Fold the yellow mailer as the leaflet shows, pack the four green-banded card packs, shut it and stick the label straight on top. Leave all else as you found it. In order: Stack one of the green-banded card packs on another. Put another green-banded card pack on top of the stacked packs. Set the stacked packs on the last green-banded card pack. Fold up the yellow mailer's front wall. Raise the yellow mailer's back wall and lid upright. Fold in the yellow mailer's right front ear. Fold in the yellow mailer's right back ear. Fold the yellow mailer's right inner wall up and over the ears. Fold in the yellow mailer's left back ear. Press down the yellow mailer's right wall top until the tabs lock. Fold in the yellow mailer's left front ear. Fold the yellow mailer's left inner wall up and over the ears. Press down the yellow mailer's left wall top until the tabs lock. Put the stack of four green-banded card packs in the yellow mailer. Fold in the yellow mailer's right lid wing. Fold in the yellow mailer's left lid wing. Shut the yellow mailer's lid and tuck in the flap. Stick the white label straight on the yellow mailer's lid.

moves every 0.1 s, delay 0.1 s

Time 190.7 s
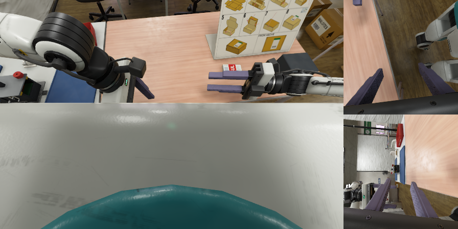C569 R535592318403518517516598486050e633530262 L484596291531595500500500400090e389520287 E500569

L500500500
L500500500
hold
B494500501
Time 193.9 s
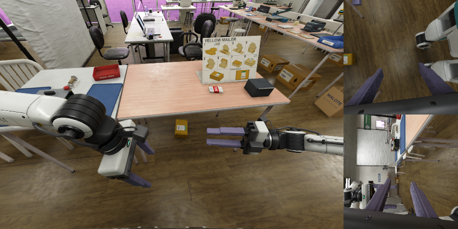C546 R535599311403518516516598486050e634537255 L484603284531595500500500400090e389528280 E500546

hold
hold
hold
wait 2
R501517508502502493460e499504501 L488513500502500500470
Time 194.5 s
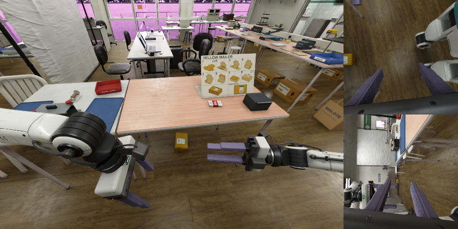C542 R535601311403518516516598486050e634538254 L484605283531595500500500400090e389529279 E500542

R503534516504504486460e498508503 L476528499504500501500
R504538519506505484460e498510503 L469536498505500501500
R507536521506505484460e498509503 L467540499506500501500
R509534521506505484480e496506507 L466542498506500501500
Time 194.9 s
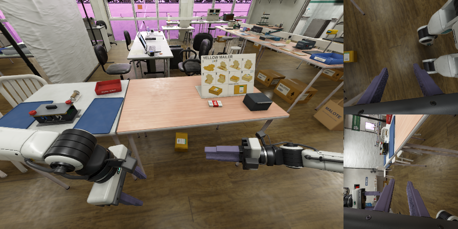C542 R536612316408533522531595490020e633542255 L476615283530595505500505400060e382534272 E500542

R510532522507506484500 L465542498506500502500
R512531523507506483500 L465542497506499502500
R513529523507505484500 L467542496506499502500
R515526524508506484500 L468543495505500502500
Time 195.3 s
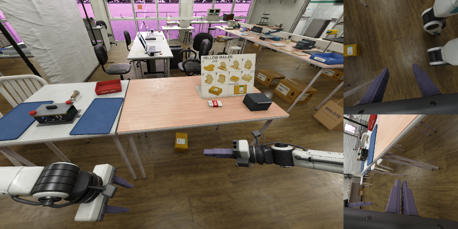C542 R540627326421551534553585496000e631544259 L460634282528595514501514401060e373543257 E500542

R516524525508506484500 L469544494504500502500
R516520525509506485500 L470544492504499502500e494515477
R515517524509506486500 L471542492504499502500e496515480
R505511518507504490500 L478532493503500502500
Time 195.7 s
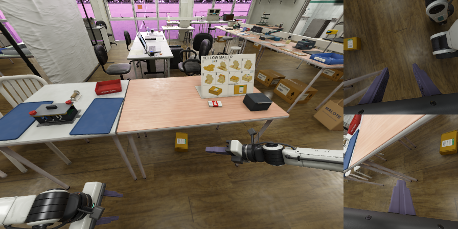C542 R547637337438562547571570501000e628546264 L447653279526594520501521402060e369549246 E500542

R495506512505503495500 L487521496502500501500
R490504509504502498500 L490516497502499501500
R489503509504502498500 L491516496502499501500e500508494
R489503510504502497500 L491516496e499512485
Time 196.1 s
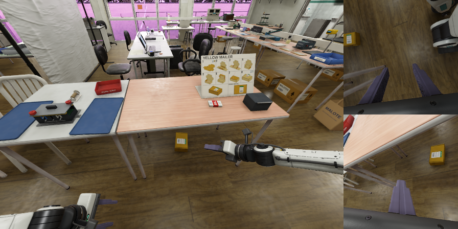C542 R547641343446564555578563503000e625550267 L439665277524594524501525403060e369552243 E500542

R488502508503501498500 L491516497501500501500e499515479
R487501505502501500500e495512501 L491515496502500501500e499515477
R487500503502501502500e497513499 L491514496e500514477
R487500501e496510500 L491513496501500501500e501513477
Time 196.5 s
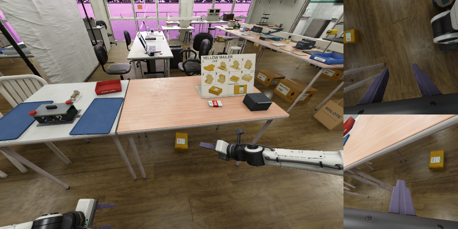C542 R541642347449562559579561504000e623555269 L436672275523594526501527404060e369559235 E500542

R486498502501500502500e496508502 L492513496501500501500e502513477
R486499502501501502500 L491514496502500500500e503512478
R486500502501501502500 L491515496502500500500e504512479
R484499502501501503500 L490518494502499501500e507516473
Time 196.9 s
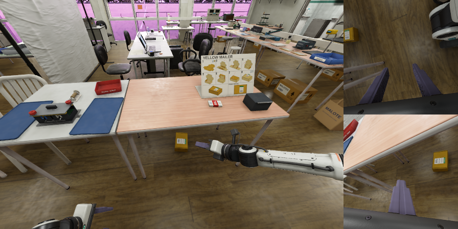C542 R535641348448560561578563505000e621559270 L432678273522593528500529404060e370564225 E500542

R483499502501502504500 L488522490502499501500e510519466
R482499502501503504500 L486523488502499502500e512518465
R481499502501504504500 L485526485503500502500e516518463
R481500503500506505500 L482533478504500502500e522520457
